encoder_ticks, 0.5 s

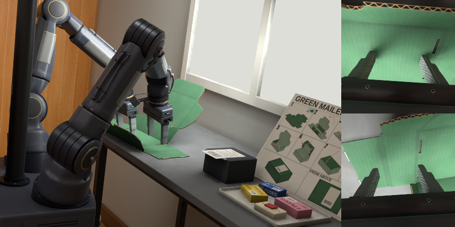R joints -29 34 9 95 -27 53 47, 456 36 51, 19 14 -97, -10 99 12, 69. L joints -9 15 -7 113 -28 44 24, 441 231 16, 21 2 -98, -7 100 0, 80. Torso joints 350. Base. Camera -486 -1507 524, 52 82 -21, 85 -51 13
1717,2438,2152,3124,1736,2648,2580,69,1941,2222,1971,3330,1725,2551,2325,80,350,0,0,2048

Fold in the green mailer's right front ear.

1720,2272,2196,3326,1813,2573,2607,0,1944,2234,1966,3336,1717,2535,2330,80,349,0,0,2048
